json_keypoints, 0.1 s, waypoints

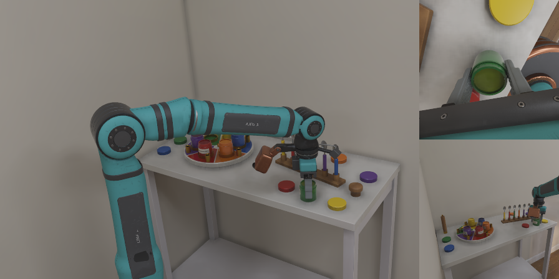R 222 -514 892, 0 0 -100, -98 19 0, 51. Base. Camera -1040 -204 1690, 91 -2 -42, -7 -99 -11
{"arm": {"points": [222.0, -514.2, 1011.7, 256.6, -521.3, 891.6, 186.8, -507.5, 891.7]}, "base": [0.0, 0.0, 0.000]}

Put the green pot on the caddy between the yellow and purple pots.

{"arm": {"points": [222.1, -514.2, 1012.5, 250.7, -520.2, 892.4, 193.0, -508.8, 892.5]}}
